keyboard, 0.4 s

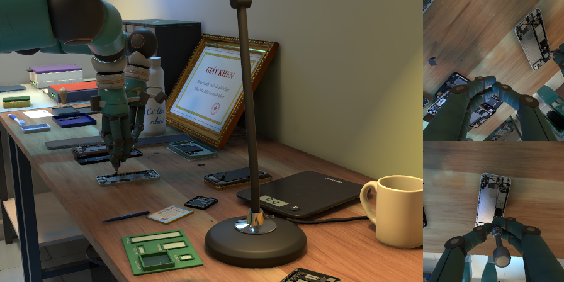R -212 331 1200, 0 100 0, 55 0 -84, 3, tips 0 -9 145, 12 9 146, -12 13 145. L -214 337 1347, -20 95 -23, -33 -29 -90, 0, tips 0 6 145, 12 -4 146, -12 -3 146. Base. Camera 391, -1 25 97, 100 2 0

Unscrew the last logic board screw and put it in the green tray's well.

R> f2 x3 thumb 0 -4 3 index 0 3 1 middle 0 3 2
